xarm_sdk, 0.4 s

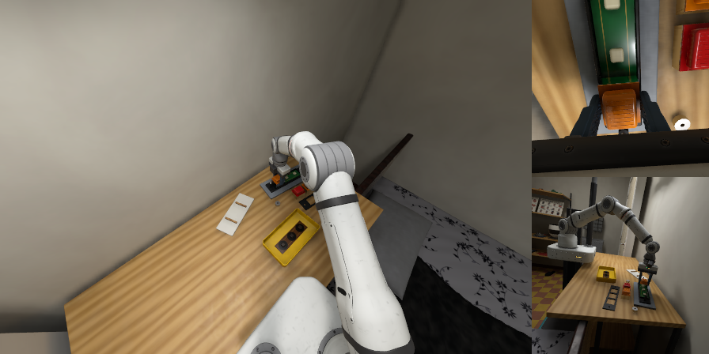R 431 564 934, 0 -1 -100, -21 -98 1, 45. Base. Head 45 50. Camera -22 204 1633, 46 45 -77, 71 -71 0
arm.set_servo_cartesian([430.7, 563.9, 933.7, 179.5, 0.0, -12.1])
arm.set_gripper_position(350)
base.move(0.0, 0.0, 0.0)
head.move(44.9, 49.9)

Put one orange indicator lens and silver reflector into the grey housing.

arm.set_servo_cartesian([430.0, 563.9, 931.1, 179.5, 0.0, -12.1])
arm.set_gripper_position(311)
base.move(0.2, 0.0, 0.0)
